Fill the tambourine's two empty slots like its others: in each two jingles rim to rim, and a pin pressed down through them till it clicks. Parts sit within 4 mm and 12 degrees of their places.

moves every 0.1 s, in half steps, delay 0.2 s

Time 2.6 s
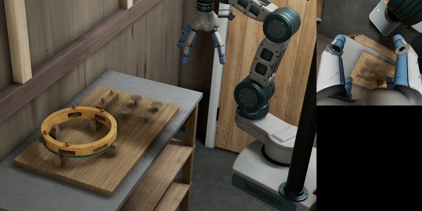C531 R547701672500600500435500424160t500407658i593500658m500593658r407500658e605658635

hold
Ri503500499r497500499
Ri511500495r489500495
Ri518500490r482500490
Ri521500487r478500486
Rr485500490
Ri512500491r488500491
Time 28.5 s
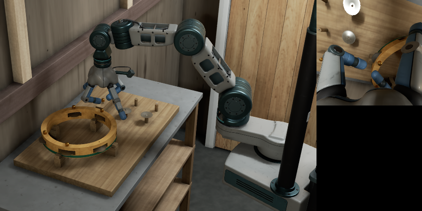C531 R462744652501600500420500440022t500479627i624500638m500520627r376500638e532673639

R490524583
R492526567
R494522542
R497518523
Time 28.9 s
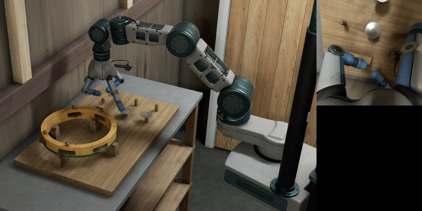C531 R460749670501600499419501441022t500479627i624500638m500520627r376500638e528680649

R499512507
hold
hold
hold
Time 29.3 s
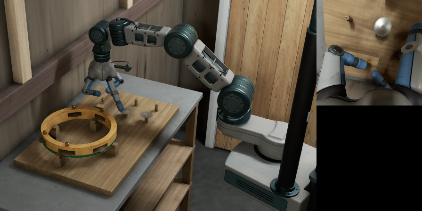C531 R460752673501600500419500442022t500479627i624500638m500520627r376500638e527682650

hold
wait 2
R501510502t500501499m500499499
R499522503t500502498i497500503m500497498r503500503
R499526503t500501500i499500500m500499500r501500500
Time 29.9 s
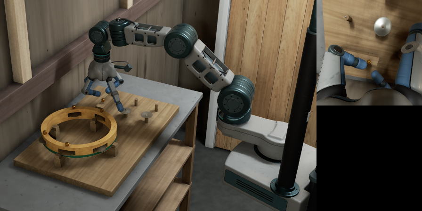C531 R459753673501600500419500442021t500480627i624500638m500520627r376500638e527682650

R498522501t500501500i498500502m500498499r502500502
R500516500t500501500i495500504m500498499r505500504
R500512500t500500501i501500499m500500501r499500499
R500506500t500501499i500500499m500498499r501500500
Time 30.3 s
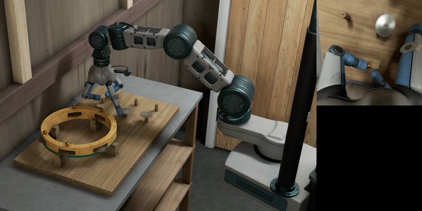C531 R459757673501600500419501442018t500481627i621500641m500518626r378500640e527683651

Rt500500501i503500497m500500501r497500497
Rt500502499i498500502m500498499r502500502
Rt500504501i502500498m500496502r497500498
Rt500505500m500496501
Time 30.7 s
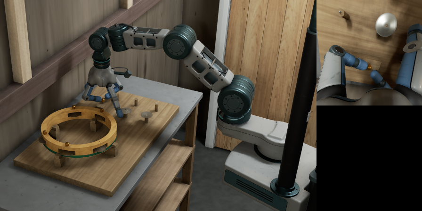C531 R459758673501600500419500442016t500482627i622500640m500517626r378500640e527683651

Rt500504501m500496501
Rt500505500m500495500
Rt500505500m500495500
Rt500500499m500500499
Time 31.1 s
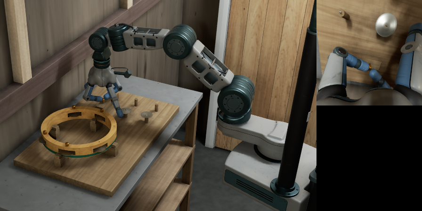C531 R459758673501600500419500442006t500487628i624500638m500512627r376500638e527683651

Rt500500499i499500501m500499498r501500501
R500504500t500501498i495500504m500498497r505500504
Rt500501499i493500506r507500506
Ri493500506r507500506
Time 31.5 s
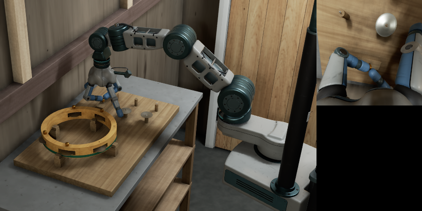C531 R459758673501600500419500442004t500488627i622500640m500511626r377500640e527683651

Ri493500505r507500505
Ri493500505r507500505
Ri494500504r506500505
R500494500i493500505r507500505
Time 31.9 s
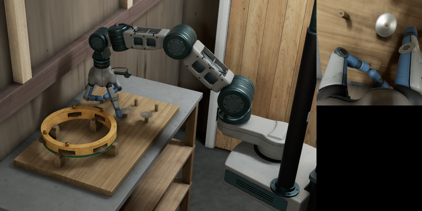C531 R459758673501600500419500442004t500488627i613500647m500511626r386500647e527683651

R500480500i493500504
R500466500r501500501
R500458500r501500500
R502446490i496500502r499500499
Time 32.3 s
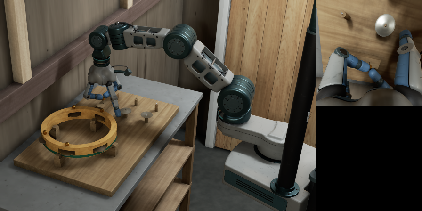C531 R459754673501600500419500442004t500488627i606500652m500511626r392500651e527682650

R503430471
R503426446500498500500r503500501
R503438422500496500500r504500502
R505452406500496500500
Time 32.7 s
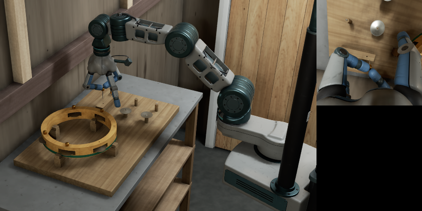C531 R460741667500600500419500441004t500488627i602500653m500511626r392500651e529679647

R508464397500496500500m500498499r504500502
R507474395
R507482395499496498500
R506488393
